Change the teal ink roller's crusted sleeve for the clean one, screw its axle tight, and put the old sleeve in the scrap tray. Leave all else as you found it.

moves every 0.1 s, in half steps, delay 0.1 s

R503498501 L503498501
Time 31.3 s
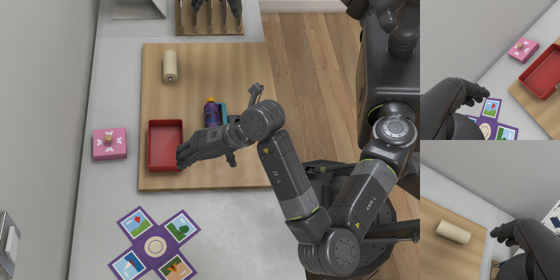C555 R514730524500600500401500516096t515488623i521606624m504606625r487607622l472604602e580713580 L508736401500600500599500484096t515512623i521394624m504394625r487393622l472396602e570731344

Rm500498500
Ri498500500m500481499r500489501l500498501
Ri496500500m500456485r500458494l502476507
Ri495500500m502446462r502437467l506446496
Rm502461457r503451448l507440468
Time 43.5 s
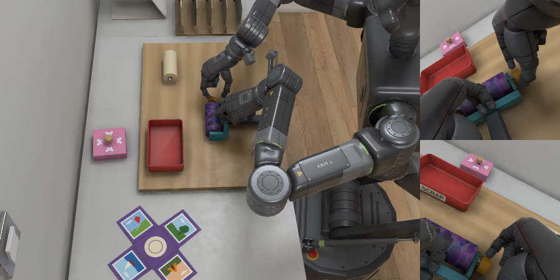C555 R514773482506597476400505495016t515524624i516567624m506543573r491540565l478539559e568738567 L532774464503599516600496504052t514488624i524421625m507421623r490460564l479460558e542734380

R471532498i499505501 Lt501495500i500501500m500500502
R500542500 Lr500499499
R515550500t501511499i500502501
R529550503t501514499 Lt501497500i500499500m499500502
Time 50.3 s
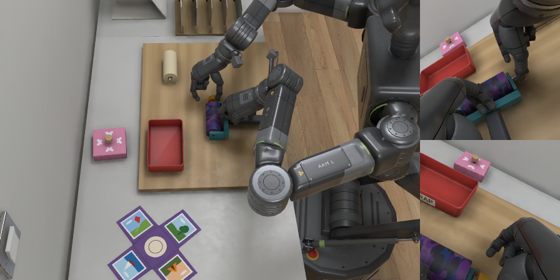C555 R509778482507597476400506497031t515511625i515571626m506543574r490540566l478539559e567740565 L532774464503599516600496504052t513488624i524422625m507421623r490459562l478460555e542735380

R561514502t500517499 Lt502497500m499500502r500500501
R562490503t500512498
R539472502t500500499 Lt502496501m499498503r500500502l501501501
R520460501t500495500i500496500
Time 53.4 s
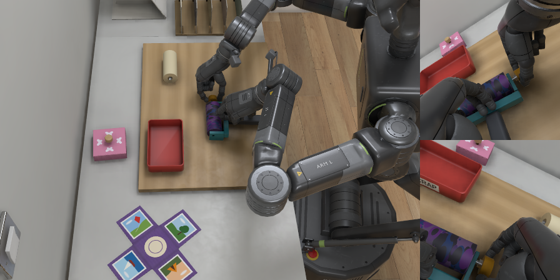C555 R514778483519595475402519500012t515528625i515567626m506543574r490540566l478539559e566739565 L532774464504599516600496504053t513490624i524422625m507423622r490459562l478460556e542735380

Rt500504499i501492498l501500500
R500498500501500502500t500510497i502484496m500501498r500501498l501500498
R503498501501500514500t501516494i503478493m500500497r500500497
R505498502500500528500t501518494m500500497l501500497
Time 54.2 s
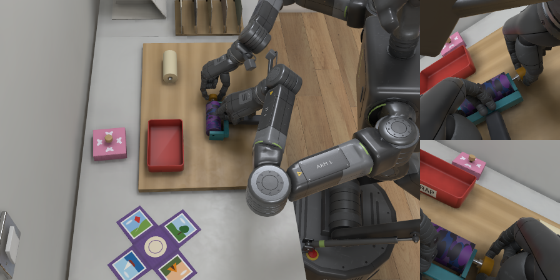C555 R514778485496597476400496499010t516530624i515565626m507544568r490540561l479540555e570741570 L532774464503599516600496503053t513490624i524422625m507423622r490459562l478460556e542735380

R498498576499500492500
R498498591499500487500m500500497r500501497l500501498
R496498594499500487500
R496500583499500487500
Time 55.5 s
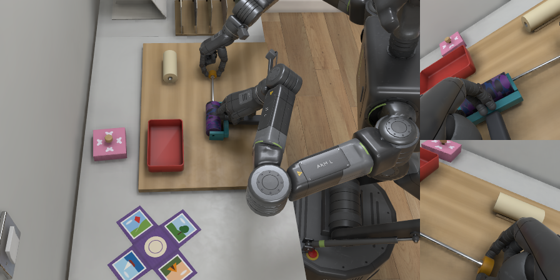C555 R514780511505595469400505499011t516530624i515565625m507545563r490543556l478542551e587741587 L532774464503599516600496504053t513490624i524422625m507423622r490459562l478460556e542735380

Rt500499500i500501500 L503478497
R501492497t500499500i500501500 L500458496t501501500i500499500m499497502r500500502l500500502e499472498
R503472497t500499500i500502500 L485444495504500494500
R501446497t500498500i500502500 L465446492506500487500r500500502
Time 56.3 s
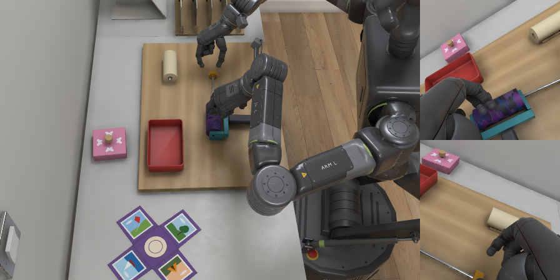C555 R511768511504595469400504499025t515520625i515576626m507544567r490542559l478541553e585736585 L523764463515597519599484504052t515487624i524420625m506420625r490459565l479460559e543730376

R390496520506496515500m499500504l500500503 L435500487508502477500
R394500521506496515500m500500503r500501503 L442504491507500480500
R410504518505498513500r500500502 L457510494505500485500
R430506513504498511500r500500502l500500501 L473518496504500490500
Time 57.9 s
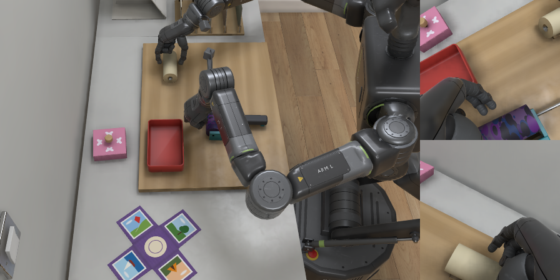C555 R481775517493597475400492495032t515514624i515580626m506543574r490541566l479539560e574739575 L511773463544586526589455500050t515485624i524420626m506421625r490460566l479461559e543735378

L518526508
L510514504
hold
hold
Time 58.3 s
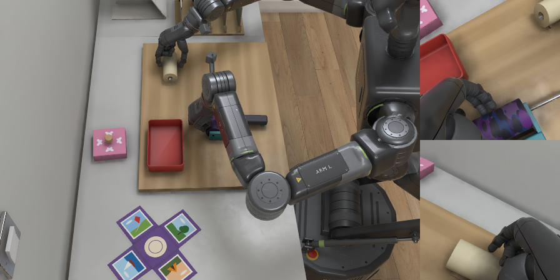C555 R481777517493597475400491495032t515514624i515580626m506543574r490541566l479539560e574740575 L513777464545585526588453500050t515486624i524420626m506421625r490459566l479461559e542738378

hold
hold
hold
R504496499
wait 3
R502500499t500502500i500497500 L504500499t500498500i500503499m501502500
R500502500t500504500i500494500 L504502500t500495500i500506499m501504500
Rt500504500 Lm500504501
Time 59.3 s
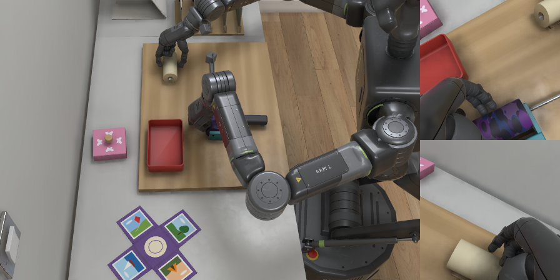C555 R481777517493597475400491495032t515514624i515579626m506543574r490541566l479539560e574740575 L513777464545585526588453500049t515485624i524421626m506421625r490459566l479461559e543738378

Rt500504500i500493499 Lt500496500i500505500m500504500
Rt500504500i500493499 Lt500497500i500501500m500505500
Ri501494499 Lt500496500i500501500m500502499
Rt501514497i502486497m500500498r500500498l500501498 Lt501486498i499506499m500506498r500500498l500500498
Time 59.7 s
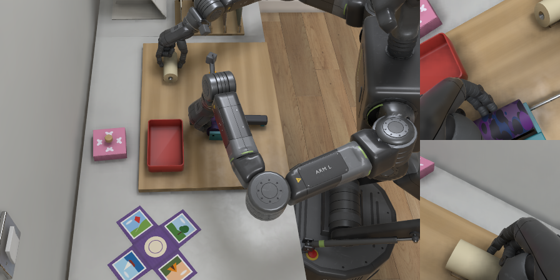C555 R481778517493597475400491495026t515518625i515573626m507543574r490541566l479539560e574741575 L514778464545585526588453500041t515482624i524426625m507426626r490459566l479461559e543739378

R502494499t501524494i503477494m500500497r500500497l500500497 L502496499t502477495i499510498m499510497r500500497
R502478499t502526493i503475492m500500497 L502484499500500506500t502475494i499511498m499512497r500500497l501500497
R503456497t502526493i504473492m500500497r500500497l501500498 L504470499500500511500t502474493i499513497m499513496r500500497
R512432482500500496500i504473492m500500497r500500497l501501498 L506452500500500517500m500514496r500500497l501499498
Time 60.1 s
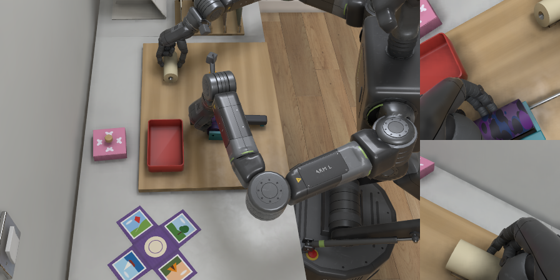C555 R481776517493597475400492495023t515520624i515572625m507543571r490540563l479539557e574739575 L514777464544586526589455500038t516479624i524427625m506426625r490460563l479461557e543738378

R525424464504502488500m500500497l501501498 L506444500500500517500i499514497r500500497l500500498
R539442435505502479500m500500497r500500497l500500498 L506444500500500517500r500500497l500500498
R548470416507504474500 L505452496500500515500
R556492402507504469500m500500497r499500497l500500498 L504470483499500513500r500499497l500499498
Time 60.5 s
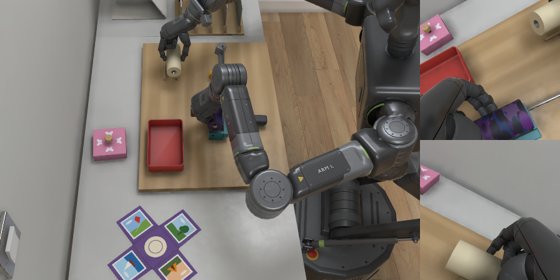C555 R486765509501597477400500496023t515520624i515572625m507543567r491540560l479540554e569732570 L514767464534590526593464500038t515479624i524427625m507426625r490460559l479461554e543733377

R557496400508504467500 L503484464501500513500
R560498401508504467500 L506494439501500513500e530496441
R560496401508504467500m500501498r500501499l500501499 L508494422500500517500i498513497r500499499l500499499
R560496401506504467500 L509492408499500520500
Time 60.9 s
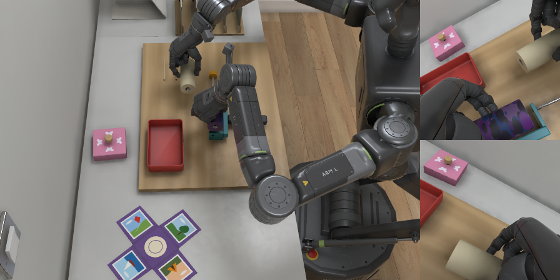C555 R496765493519596481402519499023t515520624i515572625m507543564r490540558l479540552e563729561 L514765459527593526596472500038t515479624i524427625m507426625r490459557l478460552e545733371

R558496402506504467500 L511492403500502522500
R554500410507504469500m500501500r500501499l500501499 L510494406499502520500r499499499l500499499
R549500418506504472500 L508498417500500517500
R540504437505502479500 L505506442501500513500
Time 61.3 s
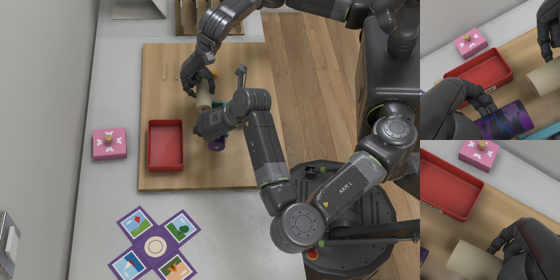C555 R507764475538591485408539503023t515520624i515572625m507545563r490541557l478541552e556726546 L515764441515595526599485500038t515479624i524427625m507426625r490458556l478458551e557733355

R530508456502502484500r500502499 L505516464499500509500
R515506479 L502512484
R508502493 L502506495
hold
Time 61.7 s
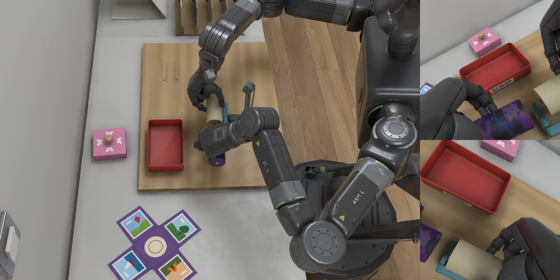C555 R513766465548587486413549506024t515520624i515572625m507545563r490543556l478542551e554725536 L515767432509596526600491500038t515479624i524427625m507426625r489458556l478458551e566734347

R503496501500500500500
hold
hold
hold
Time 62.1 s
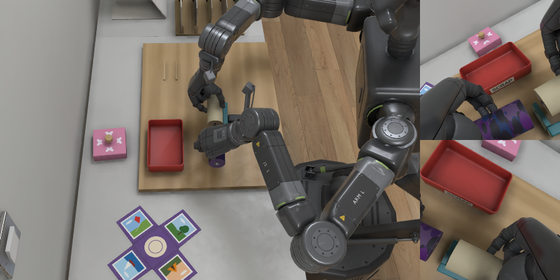C555 R513766465548586486413550506024t515520624i515572625m507545563r490543556l478542551e554725536 L515767432509596526600491500038t515479624i524427625m507426625r489458556l478458551e566734347

hold
R502498506 L504496505
hold
hold
hold
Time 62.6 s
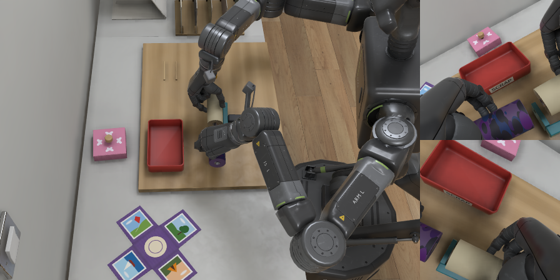C555 R513766465548586486413549506024t515520624i515572625m507545563r490543556l478542551e554725536 L516767432509596526600491500038t515479624i524427625m507426625r489458556l478458551e565734347

hold
R498504501 L501524502
R496512500500502500500 L499548503e506514498
R497516497 L501558502e507516497
R500514494t503526493i503474492 L501542502
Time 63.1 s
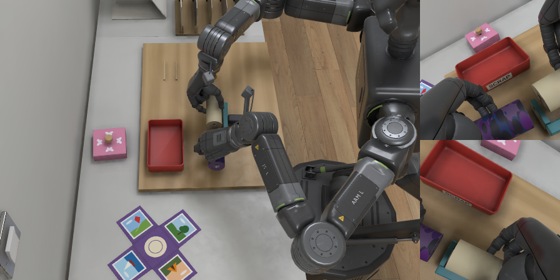C555 R512768465548586486413550507024t515520624i515572625m507545563r490543556l478542551e554726536 L515773432509596526600491500038t515479624i524427625m507426625r489458556l478458551e566735347

R503514497496500501500 L503524501
R503518501494500500500
R502520506489500500500
R503522507487500501500
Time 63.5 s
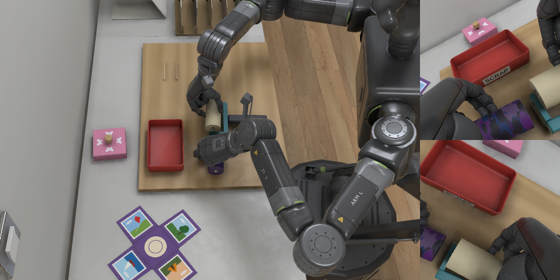C555 R512772464548586483413550505024t516520624i514572625m507545563r490543556l478542551e554729537 L515777432509596526600491500038t516479624i524427625m507426625r489458556l478458551e567737347

R501524508487500501500
R502526510487500501500
R502522510489500500500
R502514510
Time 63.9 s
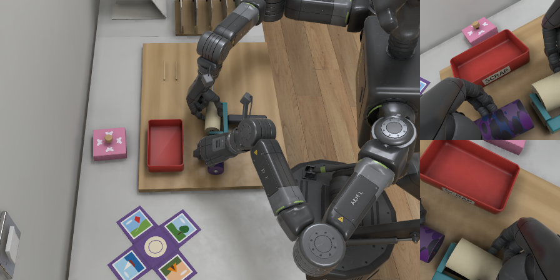C555 R512776465548584477413550501024t517520624i514572625m507545563r490543556l478542551e555733541 L515777432509596526600491500038t516479624i524427625m507426625r489458556l478458551e567737347

R502504506 Lt501475493m499513497r500499500
hold
R503498501
hold
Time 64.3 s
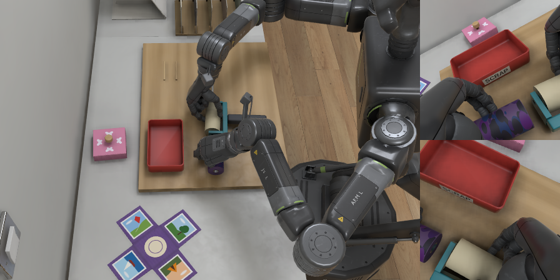C555 R512778466548584475413550500024t517520624i514572625m507545563r490543556l478542551e556735543 L515777432509596526600491500038t515479624i523427625m506426626r490457556l478458551e567737347

hold
R501500502t500526493
hold
R503502501
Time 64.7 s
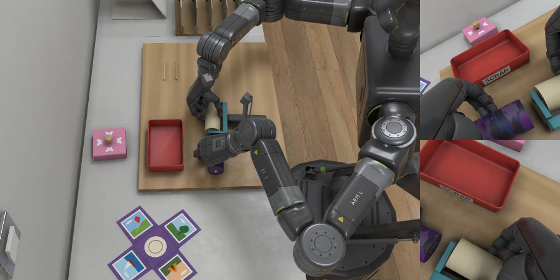C555 R512778466548584475413550500024t516520624i514572625m507545563r490543556l478542551e556735543 L515777432509596526600491500038t515479624i523427625m506426626r490457556l478458551e567737347

hold
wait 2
R501498502
hold
hold
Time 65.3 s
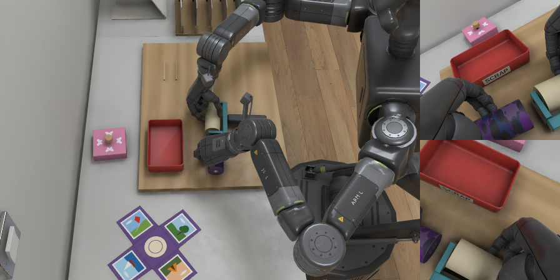C555 R512778466548584475413550500024t516520624i514572625m507545563r490543556l478542551e556735542 L515777432509596526600491500038t515479624i523427625m506426626r490457556l478458551e567737347

R503498501
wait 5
Rt500513497i502486497 Lt500487497i500506499m500507498
Rt501500500i500499500 Lt500501500i500501500m500501500
Rt500499500i500501500 Li500499500m500499500
Rt500499500i500502500 Lt500501500i500498500m500498500
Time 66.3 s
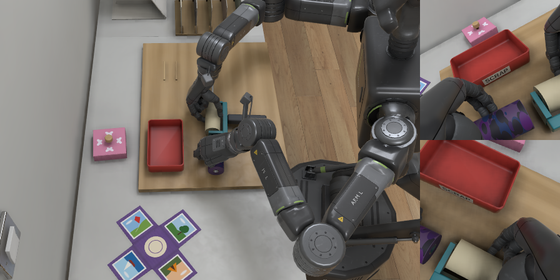C555 R512778466548584475413550500027t516517624i514573625m507545563r490543556l478542551e556735542 L515777432509596526600491500041t515482624i524427625m506426626r490457556l478458551e567737347

Rt500499500i500502500 Lt500501500i500497500m500497500
Rt500498500i500502500 Lt500502500i500497500m500497500
Rt500497500i501503500m500499504r500498504l500499503 Lt500505500i500495500m500496500r500502504l501502502
Rt500498500m500500506 Lt500504500r500501503l500501503
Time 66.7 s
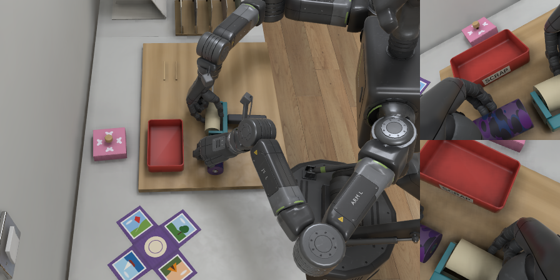C555 R512778466548584475413550500030t516516624i514576625m507545564r490543557l478541552e556735542 L515777432509596526600491500048t515484624i524422625m506421626r490458557l478458551e567737347

Rt499500500m500500506r500498507l501498506 Li500498500r500502507l501502506
Rm500500506r500500504l500499503 Lm500500499r500501505l500501504
R500496504m500499505r500500504l500500503 L503494501r500500504
R499492509l500500502 L503490501r500500502l500500502
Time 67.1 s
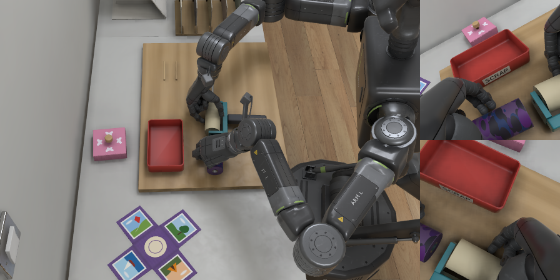C555 R512778466548584475413550500030t515515624i515578625m507544572r490541563l478540557e556735542 L515777432509596526600491500052t515487624i524420625m506420625r490459563l478460557e567737347

R492480518r500500502 L503472503r500500502
R483462533 L504448505l501500502
R478450554498502507500m500500501r500499501l501500501 L511438523498500501500r500501501
R487450576498502518500 L528450555494502502500
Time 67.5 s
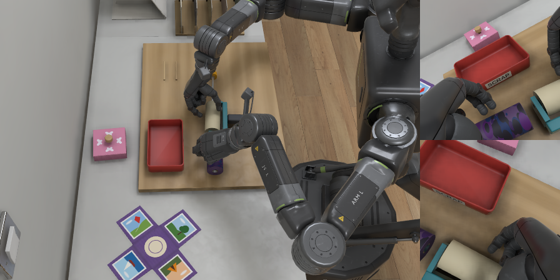C555 R510774470548584475413550501030t515515624i515578625m507544574r490541565l478540558e556734544 L515771432508596526600491500052t515487624i524420625m506420625r490459565l478460559e566736347

R502466592497502529500r500499501 L545470586493502503500r500500501
R517480597497502536500 L555486601491502504500e422494585
R525492596496502538500l500499501 L556494603491502504500e423492593
R530496591497502540500 L554498599491504504500e427490604
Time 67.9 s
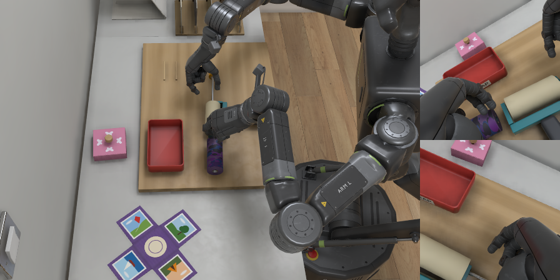C555 R510768488528592473404529501030t515515624i515578625m507544574r490540566l479539559e566732565 L525766450507598520600493499052t515487624i524420625m506420625r490460566l479460559e551733362

R530498591497502540500 L548500589493502503500
R530498591495504541500 L541506572494502502500
R527504584495504536500 L528506549496502501500
R522514567497502529500 L516504524
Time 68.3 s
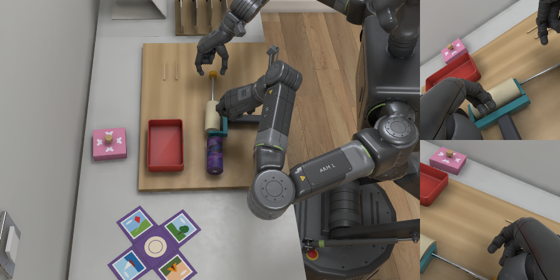C555 R514769505502595469400504503030t515515624i515578625m507544574r490540566l479539560e583736584 L532767464505599516600495498052t515487624i524420625m506420625r490460566l479460559e542733379

R514518542499500520500
R508512520
R502504506
R501498497500500500500
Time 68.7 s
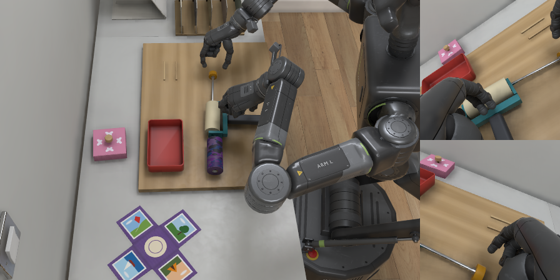C555 R515771511494595469400495503030t515515624i515578625m507544574r490540566l479539560e590738589 L533767465505599516600495498052t515487624i524420625m506420625r490460566l479460559e541733380

R501498497
hold
R502498499
R501498497 L501498497
L500500496
hold
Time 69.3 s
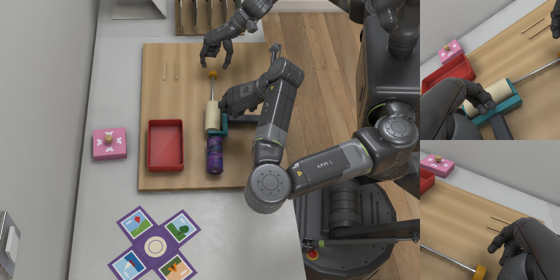C555 R515771511494595469400495503030t515515624i515578625m507544574r490540566l479539560e590738589 L533768465505599516600495498052t515487624i524420625m506420625r490460566l479460559e541733380

hold
hold
R501520497t500503500i500497500 L503524501m500499500
R500540496 L501546502
R500548496t501511499i501489499m500500498r500501498l500501498 L501556502
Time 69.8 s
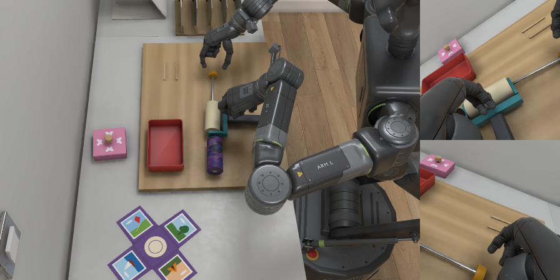C555 R515772511494595469400495503029t515516624i515577625m507544574r490540566l479539560e590739588 L532769465505599516600495498052t515487624i524420625m506420625r490460566l479460559e542734380

R501534497t500503500i500497500m499500500r499500500l500501500 L500542500
R502520499t501508499i501491499m500500499r500500499l500500499 L506534500
Rt500498500i500503500m500500501r500500501l500500501 Lm500496504
Lm500495505
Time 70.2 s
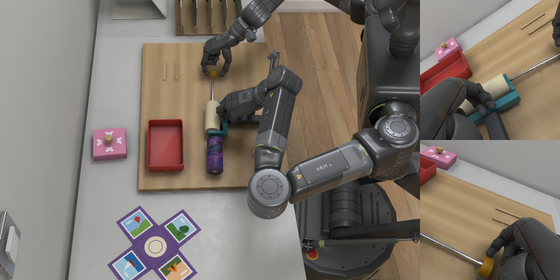C555 R516780510494595469400495503018t515523624i516570625m506544574r490540565l478539559e590742588 L532774465503599516600497498050t515486624i524420625m506423622r490460566l479460559e542737379

hold
Lm500494506
Lm500493506
Lm500492506
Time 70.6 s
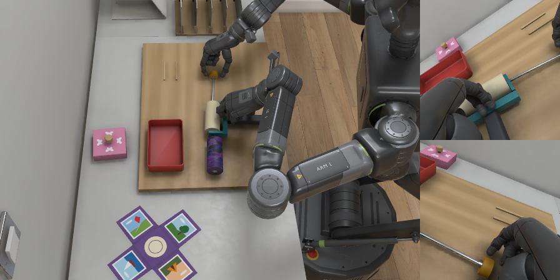C555 R515780510494595469400495503022t515521624i516573625m506544574r490540566l478539560e590743588 L532774465502599516600498498051t515487624i524420625m506423622r490460566l479460559e542737379

R497496499 Lm500491507
R496496500 Lm500490507
Lm500489507
Lm500488506
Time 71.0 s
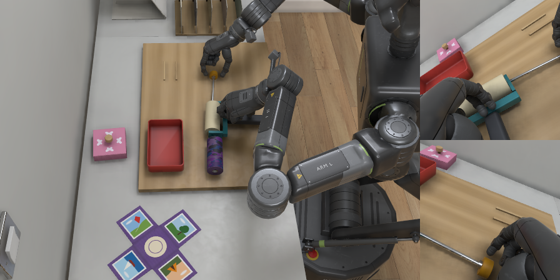C555 R515780510494595469400495503022t515521624i516573625m506544574r490540566l478539560e590743588 L532774465501599516600499498051t515487624i524420625m506424623r490460566l479460559e542737380

hold
Lm500487506
R500500500t500504500i500496500
R500502500500502500500 Lm500487506
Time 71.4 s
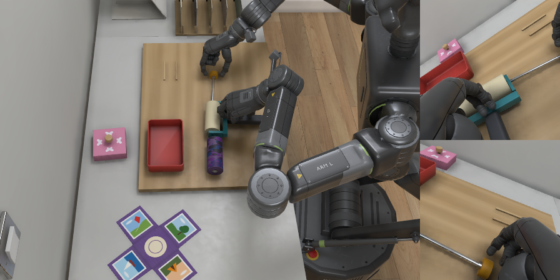C555 R515779510494595469400495503022t515521624i516573625m506544574r490540566l478539560e590742588 L532773465501599516600500498050t515487624i524420625m506423623r490460566l479460559e542737380

Rt500504500 L506532500m500486506
R500502500t499503500i499497500
Rt499503500i499497500 L506530500t499499501
Rt500503500i500496500 Lm500485506
